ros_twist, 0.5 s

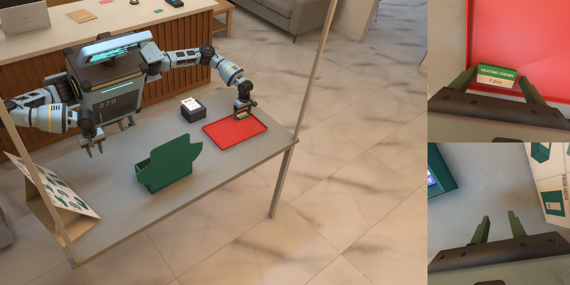R 372 -232 1004, 0 1 -100, -3 -100 -1, 40. L 387 671 837, 2 -1 -100, -5 -100 1, 94. Base. Camera 1581 -467 2178, -57 44 -70, 58 81 4

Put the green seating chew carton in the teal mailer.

right_twist: {linear: {x: 0.000, y: 0.000, z: 0.000}, angular: {x: 0.00, y: 0.00, z: 0.00}}
right_gripper: {position: 0.040}
left_twist: {linear: {x: 0.000, y: 0.001, z: -0.002}, angular: {x: 0.00, y: 0.00, z: 0.00}}
left_gripper: {position: 0.083}
cmd_vel: {linear: {x: 0.000, y: 0.000}, angular: {z: 0.000}}
